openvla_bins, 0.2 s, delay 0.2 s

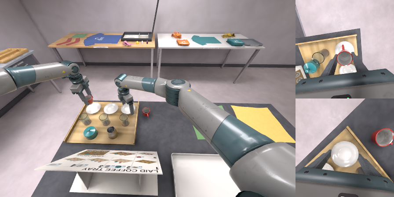R -151 75 832, 0 69 72, 62 56 -54, 108. L -422 12 779, 0 69 72, 3 -72 69, 56. Base. Camera 681, 0 -69 -72

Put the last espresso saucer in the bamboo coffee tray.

128 128 128 128 128 128 204 128 128 128 128 128 128 102 128 128 128
